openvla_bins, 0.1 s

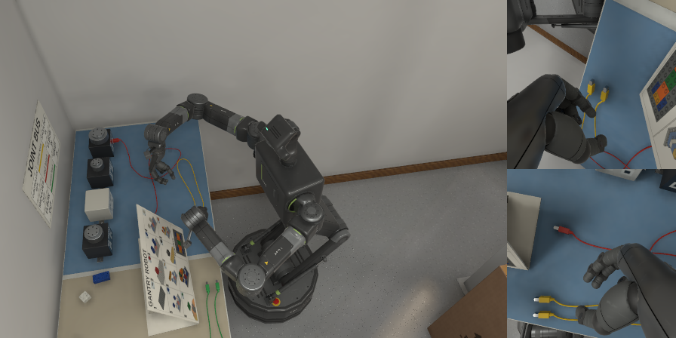R -363 43 1806, 58 70 42, -79 37 49, 32, tips 15 23 124, 23 70 125, 6 70 125, -10 40 66, -22 40 60. L -269 196 1745, -64 -10 76, -73 -22 -64, 15, tips 15 -26 124, 15 -68 125, 6 -44 74, -10 -40 66, -21 -39 59. Base. Camera 1652, 3 -61 -79

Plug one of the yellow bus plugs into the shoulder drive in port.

132 132 124 128 125 121 86 128 128 128 128 128 128 128 128 128 128 128 128 128 128 128 132 126 130 130 136 115 41 128 128 128 128 128 128 128 128 128 128 128 128 128 128 128 128 128 128
